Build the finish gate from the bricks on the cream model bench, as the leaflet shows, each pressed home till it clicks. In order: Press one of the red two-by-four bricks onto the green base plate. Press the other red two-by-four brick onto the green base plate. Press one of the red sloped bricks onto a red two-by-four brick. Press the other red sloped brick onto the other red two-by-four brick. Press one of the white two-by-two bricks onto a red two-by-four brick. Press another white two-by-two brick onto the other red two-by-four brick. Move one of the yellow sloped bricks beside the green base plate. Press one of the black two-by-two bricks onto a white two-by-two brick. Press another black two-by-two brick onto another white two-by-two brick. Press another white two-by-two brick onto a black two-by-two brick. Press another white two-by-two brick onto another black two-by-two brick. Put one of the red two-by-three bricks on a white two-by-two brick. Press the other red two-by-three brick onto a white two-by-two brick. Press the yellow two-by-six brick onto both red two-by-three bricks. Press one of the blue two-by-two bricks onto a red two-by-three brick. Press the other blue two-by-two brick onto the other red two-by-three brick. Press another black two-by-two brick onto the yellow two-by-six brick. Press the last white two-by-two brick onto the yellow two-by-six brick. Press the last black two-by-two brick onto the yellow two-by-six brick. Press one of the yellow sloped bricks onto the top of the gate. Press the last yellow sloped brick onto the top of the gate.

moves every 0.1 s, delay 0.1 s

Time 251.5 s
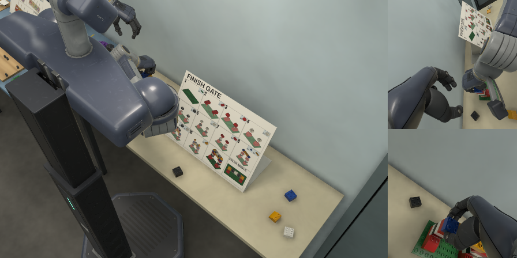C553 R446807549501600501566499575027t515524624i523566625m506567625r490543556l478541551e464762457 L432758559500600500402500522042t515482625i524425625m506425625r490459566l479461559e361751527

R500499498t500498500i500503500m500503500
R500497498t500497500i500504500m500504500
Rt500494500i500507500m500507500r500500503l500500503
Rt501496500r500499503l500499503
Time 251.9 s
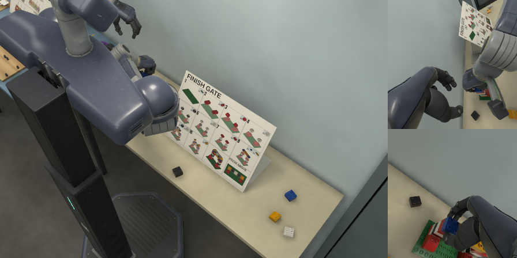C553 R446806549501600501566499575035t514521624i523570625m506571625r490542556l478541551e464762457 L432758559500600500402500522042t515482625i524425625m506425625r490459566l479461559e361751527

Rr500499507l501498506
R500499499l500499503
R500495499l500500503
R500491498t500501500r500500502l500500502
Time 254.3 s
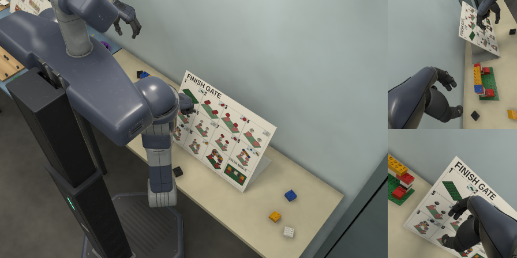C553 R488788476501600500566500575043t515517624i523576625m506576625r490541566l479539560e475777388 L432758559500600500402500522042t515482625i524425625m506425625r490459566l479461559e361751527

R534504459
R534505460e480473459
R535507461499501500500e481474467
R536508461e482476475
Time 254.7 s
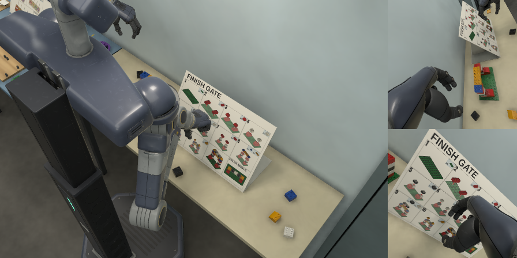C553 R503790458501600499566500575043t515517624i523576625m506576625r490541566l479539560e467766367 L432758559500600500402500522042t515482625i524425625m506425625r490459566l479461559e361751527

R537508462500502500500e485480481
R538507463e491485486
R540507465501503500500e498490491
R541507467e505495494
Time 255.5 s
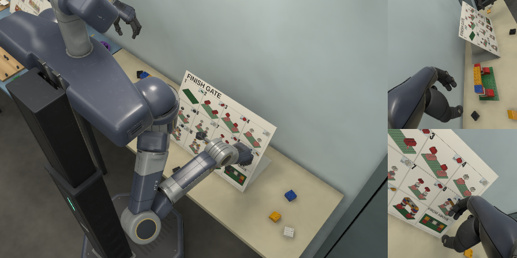C553 R542797426501600499571500571043t515517624i523576625m506576625r490541566l479539560e468757356 L433758559500600500402500522042t515482625i524425625m506425625r490459566l479461559e361751527

R546511479500504499500
R548511481500504499500e531501501
R548513485500504500500
R548515488501504499500
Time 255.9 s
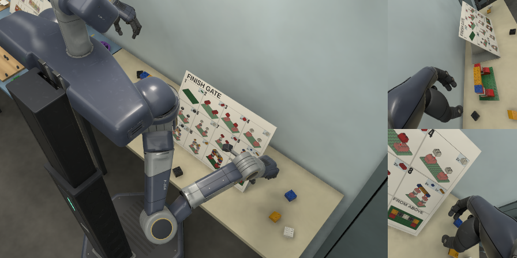C553 R560801419500600499574500567043t515517624i523576625m506576625r490541566l479539560e478758357 L433758559500600500402500522042t515482625i524425625m506425625r490459566l479461559e361751527

R547519492501505499500
R545522496500505499500
R537526500500505499500
R528528501500506499500
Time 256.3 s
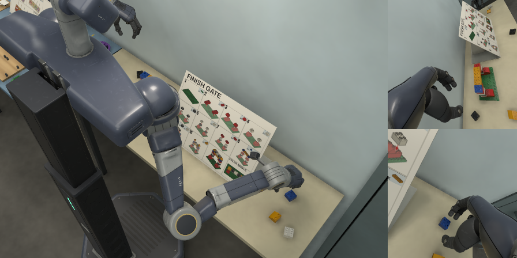C553 R584811416500600501579500562043t515517624i523576625m506576625r490541566l479539560e498758362 L433758559500600500402500522042t515482625i524425625m506425625r490459566l479461559e361751527

R516525501499505499500
R505520500499504499500
R500511500500502499500
hold
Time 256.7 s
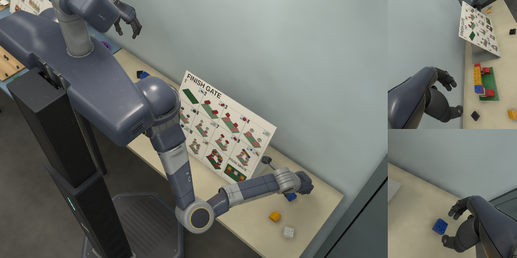C553 R590820416500600500583500556043t515517624i523576625m506576625r490541566l479539560e501759365 L433758559500600500402500522042t515482625i524425625m506425625r490459566l479461559e361751527

R499500500
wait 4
R499500500
hold
hold
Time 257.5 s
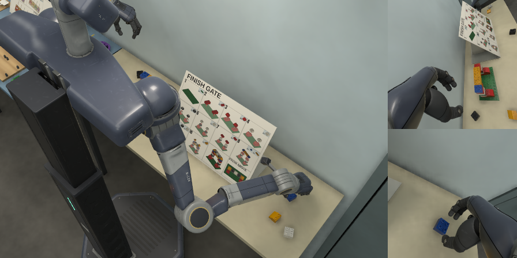C553 R590821416500600500583500556043t515517624i523576625m506576625r490541566l479539560e501760366 L433758559500600500402500522042t515482625i524425625m506425625r490459566l479461559e361751527

hold
R500501502500503500500
R501503504500506500500
R501507504
R500510501
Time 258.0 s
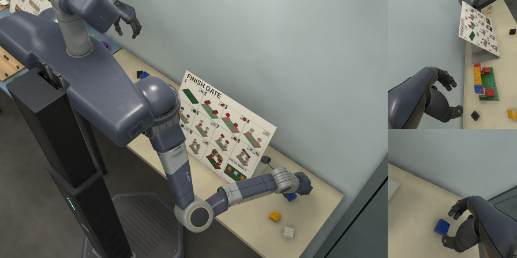C553 R590823418500600500585500552043t515517624i523576625m506576625r490541566l479539560e501761367 L433758559500600500402500522042t515482625i524425625m506425625r490459566l479461559e361751527

R499515499
R499518499t500504500i500496500m500497500
R499516499t500505500i500495500m500496500
R499511499i500495500
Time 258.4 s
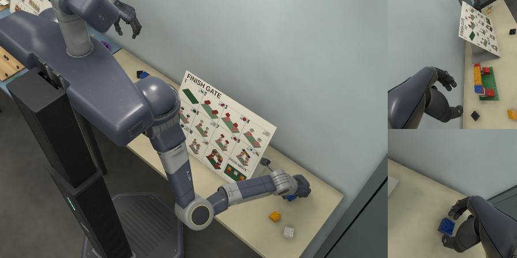C553 R591830418500600500585500552039t515519624i523574625m506574625r490541566l479539560e501762369 L433758559500600500402500522042t515482625i524425625m506425625r490459566l479461559e361751527

R499505499t500504500i500495500m500496500
Rt500504500i500495500m500496501
Rt500504500i500495500m500496501
Rt500499500i500499500m500495500
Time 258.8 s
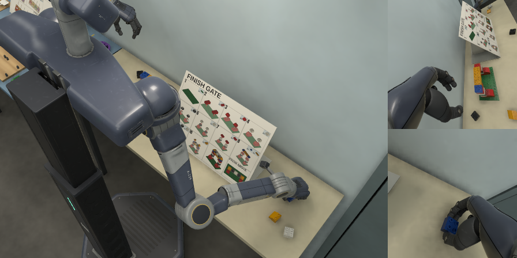C553 R590832418500600500585500552030t515524624i523568626m506569625r490541566l479539560e501763369 L433758559500600500402500522042t515482625i524425625m506425625r490459566l479461559e361751527

Rt500501500i500499500m500499500
Rt501514497i499494498m500495498r500500499l500501499
Rt502527492i499488496m500490496r500500497l501500497
Rt503533488i498484495m500486494l501500497
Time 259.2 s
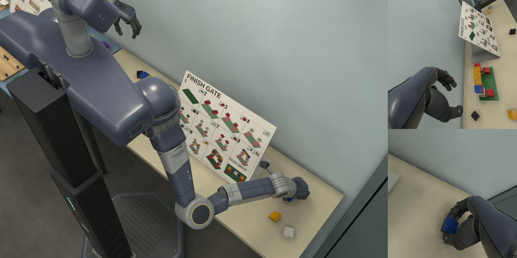C553 R590832418500600500585500552028t515524624i523567625m506567626r490541565l479539560e501763369 L433758559500600500402500522042t515482625i524425625m506425625r490459566l479461559e361751527

Ri498484495m499485494r500500497l501500497
R499497500i498483494m499484493r500500497l501500497
R499493500
R500487499r500500497l500500498
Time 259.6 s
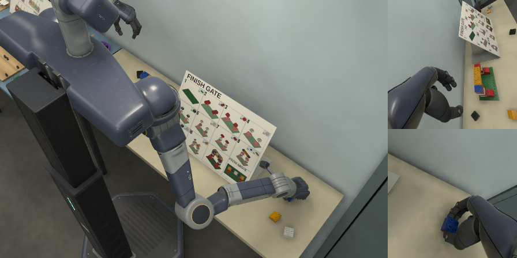C553 R590831418500600500585500552026t515526624i524566625m506567625r490540561l480539555e501762369 L433758559500600500402500522042t515482625i524425625m506425625r490459566l479461559e361751527

R499481499
R492479497499499500500t503532488i498483495m499485494r500501497l500501498
R483477496498497499500
R473472496497495499500
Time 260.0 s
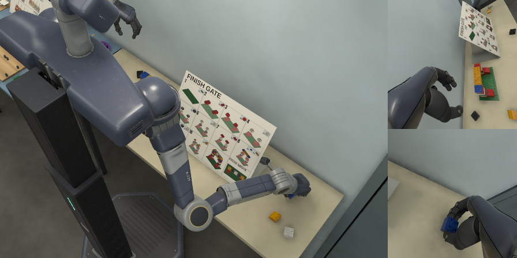C553 R589824417500600499585500552026t515526624i524566625m506567625r491541558l479539553e499761367 L433758559500600500402500522042t515482625i524425625m506425625r490459566l479461559e361751527

R466467498497495499500r499501499l500501499
R461466502497495499500
R458467507497495499500
R457469511497495499500r500501499l500501499
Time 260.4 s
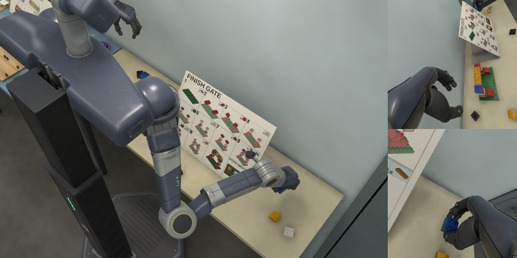C553 R573809417504600494581500559025t515526624i524566625m506567625r490542557l479541552e484761361 L433758559500600500402500522042t515482625i524425625m506425625r490459566l479461559e361751527

R456471514498495500500
R456474518498495500500
R456477521497495499500
R456479524497496499500
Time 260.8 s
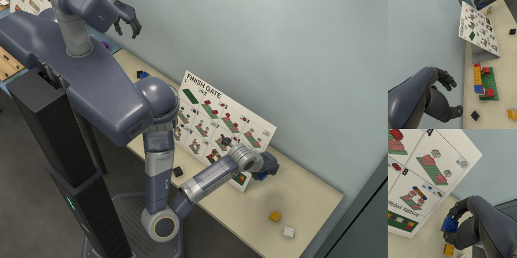C553 R556798422506599492577501564025t515526624i524566625m506567625r490543556l478542551e476760359 L433758559500600500402500522042t515482625i524425625m506425625r490459566l479461559e361751527

R456481526498496500500
R456484528498496500500
R456486530498496499500
R458488531498496499500e511509510
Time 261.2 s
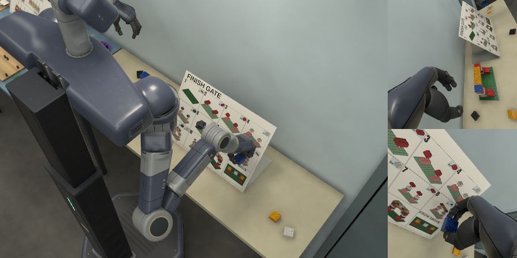C553 R535788436509599488572502569025t515526624i524566625m506567625r490543556l478542551e472762361 L433758559500600500402500522042t515482625i524425625m506425625r490459566l479461559e361751527

R459489532498496499500e519514517
R459490533498496499500e521520526
R460492534499497500500e519523537
R461493536
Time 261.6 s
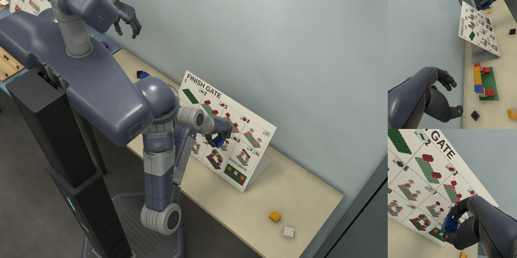C553 R517784450512598486568502573025t515526624i524566625m506567625r490543556l478542551e481769372 L433758559500600500402500522042t515482625i524425625m506425625r490459566l479461559e361751527

R461494536501499501500
R462495536
R464496537501499501500t505532488i497483494
R465497539502499502500
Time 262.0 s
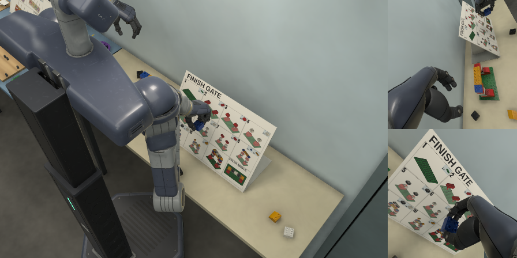C553 R500781467512598487567502574025t515526624i524566625m506567625r490543556l478542551e480778395 L432758559500600500402500522042t515482625i524425625m506425625r490459566l479461559e361751527

R466498540
R467499540502500502500
R469500541502499502500
R472503543502499502500
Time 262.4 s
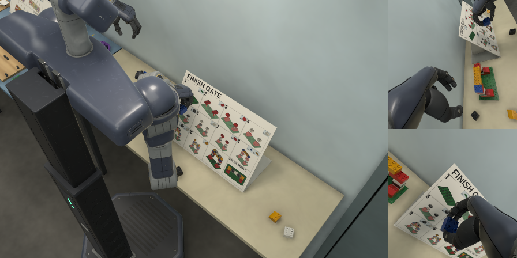C553 R484781485509599489567502574025t516526624i524566625m506566625r490543556l478542551e472780415 L432758559500600500402500522042t515482625i524425625m506425625r490459566l479461559e361751527

R475505544503499502500
R479508545504499503500e482494528
R482512546504499503500e484493525
R488518545504499503500
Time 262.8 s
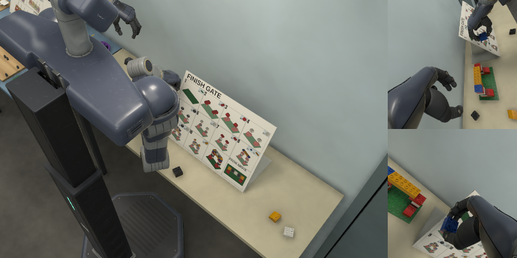C553 R474783503507599492566502575025t516526624i524566625m506566625r490543556l478542551e466778425 L432758559500600500402500522042t515482625i524425625m506425625r490459566l479461559e361751527

R495524543504499503500t502532488
R500530535504499503500
R504532525504500503500
R505528513504500503500
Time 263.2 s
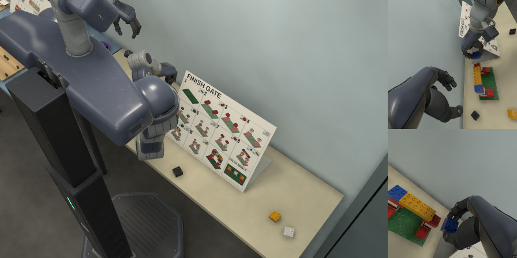C553 R470793523503600496565501576025t516526624i524566625m506566625r490543556l478542551e463775433 L432758559500600500402500522042t515482625i524425625m506425625r490459566l479461559e361751527

R504521504
R502512500502500501500
hold
R501501498501500500500
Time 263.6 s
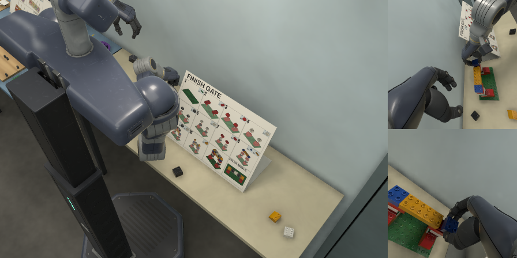C553 R471803527500600500565500576025t516526624i524566625m506566625r490543556l478542551e465776432 L432758559500600500402500522042t515482625i524425625m506425625r490459566l479461559e361751527

hold
R500500499
R498501500
R497504501501501499500
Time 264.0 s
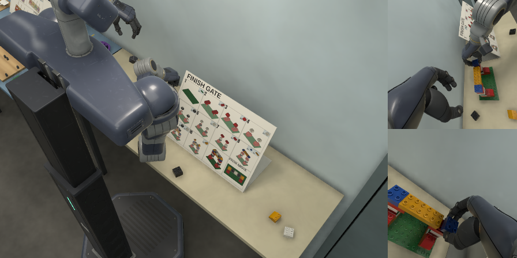C553 R472803527500600500565500576025t516526624i524566625m506566625r490543556l478542551e465776432 L432758559500600500402500522042t515482625i524425625m506425625r490459566l479461559e361751527

R497505501
R498504500
R500502501
R501500502
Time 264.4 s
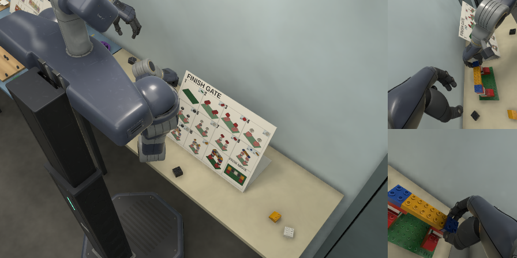C553 R470805528501600501565499576025t515526624i524566625m506566625r490543556l478542551e464776432 L432758559500600500402500522042t515482625i524425625m506425625r490459566l479461559e361751527

R500500499
R498500497
R499500498
R501500500
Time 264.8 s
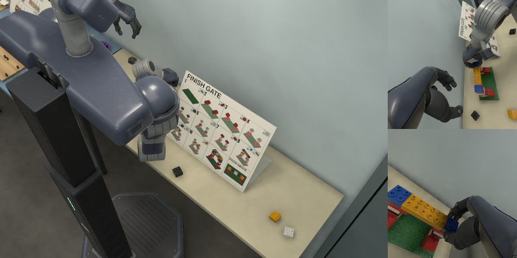C553 R470805528501600501565499576025t515526624i524566625m506567625r490543556l478542551e464776432 L432758559500600500402500522042t515482625i524425625m506425625r490459566l479461559e361751527

R501500499
R499501497
hold
R500502498
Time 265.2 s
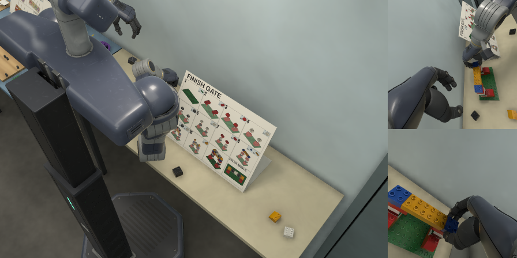C553 R470805528501600501565499576025t515526624i524566625m506567625r490543556l478542551e464776432 L432758559500600500402500522042t515482625i524425625m506425625r490459566l479461559e361751527

R501506499
R501509499
R501509498
hold
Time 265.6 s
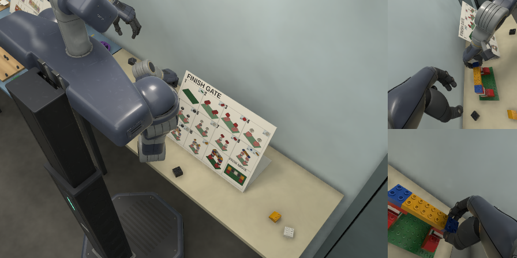C553 R470806528501600502565498576025t515526624i524566625m506566625r490543556l478542551e465776432 L432758559500600500402500522042t515482625i524425625m506425625r490459566l479461559e361751527

hold
R501509499m500487495 L500510505500498500500t500501500m500499500
R501511499t502525492i498487496m500490496 L500522511500495500500
R501507498t501509498i499496499m500497499 L500532517499492499500
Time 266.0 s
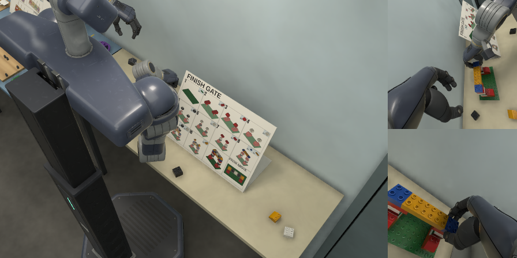C553 R470807528501600502565498576025t515525624i523565625m506566625r490543556l478542551e465776432 L432761561500600500402500519042t515482625i524425625m506425625r490459566l479461559e362753526

R501502498t500499500i500501500m500501500 L500540520499491499500
R501500498t500498500i500502500m500502500 L500545520499490499500e504516483
R500498498t500497500i500503500m500503500 L500547518499489499500e505515483
R500494498t500497500i500504500m500504500 L501548514499487499500e508517481
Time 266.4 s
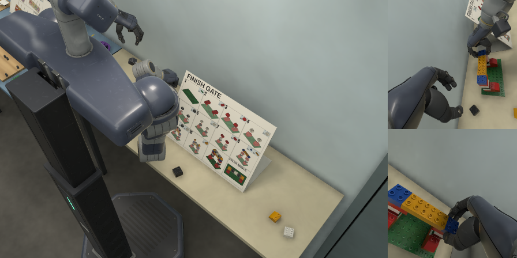C553 R471807529500600501565499576030t515522624i523567625m506568625r490543556l478542551e465776432 L432780570502600498400502505043t515482625i524425625m506424625r490459566l479461559e364760518

R500489498t500494500i500507500m500506500r500500503l500498504 L502549510499486499500e510518479
R500484498t500496500r500499504l500499503 L503550506500489499500e511517479
R500480499t500498500r500498507l501498506 L504550504501491500500e512515481
R501475499500496500500 L505547503502493501500e511512484
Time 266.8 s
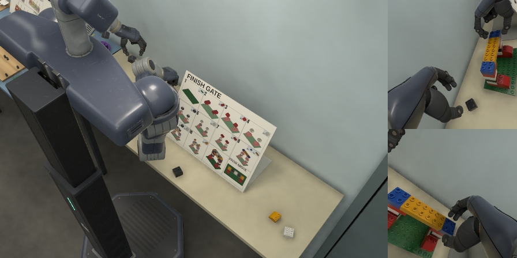C553 R471801528501600501565499576042t515517624i523574625m506574625r490542559l478540554e464775433 L433802574504600496401503487043t515482625i524425625m506424625r490459566l479461559e369768510

R503470497501492499500t500501500r500501503l500500503 L504541502503494502500e510510487
R507462494502490498500m500501500r500500502l500500502 L502532501503494502500e508508489
R511455492502488498500r500500502l500500502 L501523500503494502500
R516452490502486498500 L500512499
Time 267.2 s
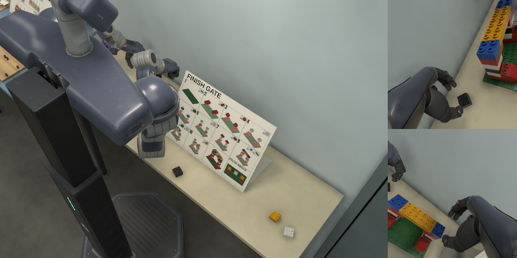C553 R472789527502600503557497582042t515518624i523575625m506575625r490541564l478540558e464775435 L435818576501600499402501478043t515482625i524425625m506424625r490459566l479461559e372771506

R521453488502485497500r500499501
R526456486503485498500 L500499499500499500500
R531460484503485498500e505494514
R537467481503486498500
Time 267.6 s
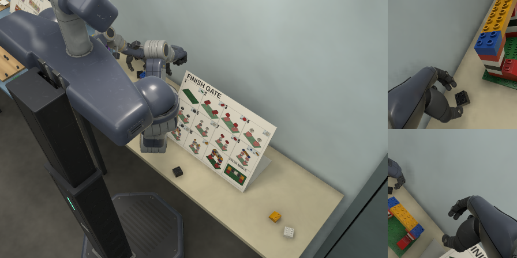C553 R481768523504600507537492592042t515518624i523575625m506575625r490540566l479539559e466773439 L434822576500600500403501475043t515482625i524425625m506424625r490459566l479461559e373772504

R542475479502487499500
R544483474500492499500
R543490469499497500500
R540495464498500501500
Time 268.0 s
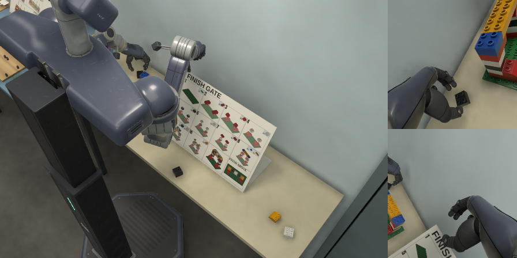C553 R499757514505599511520488597042t515518624i523575625m506575625r490540566l479539559e472771445 L435822576501600500403501474043t515482625i524425625m506424625r490459566l479461559e373772504

R537496461
R535497459
R533499460498500500500e514498503
R525500468e512498504
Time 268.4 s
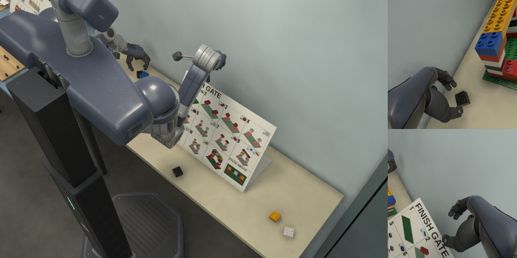C553 R518755496504599509520490597042t515518624i523575625m506575625r490540566l479539559e480771446 L435822576501600500403501475043t515482625i524425625m506424625r490459566l479461559e373772504

R517500478e519502494
R515499482e531506479
R514500482e535506470
R514501480499501501500e531505469
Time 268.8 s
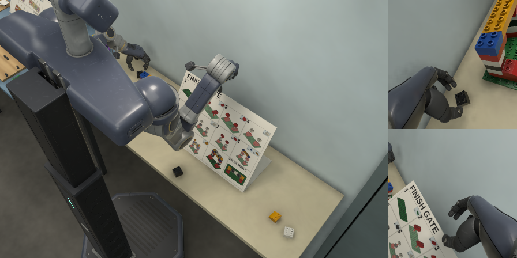C553 R526755486504600508520492598042t515518624i523575625m506575625r490540566l479539559e492773438 L434822576501600500403501475043t515482625i524425625m506424625r490459566l479461559e373772504

R517501475e529503468
R520501471499500501500e527501467
R522502469499500501500e524499467
R525502464499500501500e522498464
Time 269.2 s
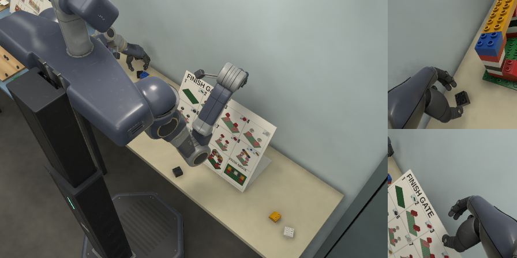C553 R534755475503600506520493598042t515518624i523575625m506575625r490540566l479539559e504773424 L435821576501600500403501475043t515482625i524425625m506424625r490459566l479461559e373772504

R528502459499501501500e520496463
R528502459498501501500e516495465
R524503463e512494470
R518503472497500501500e509494475
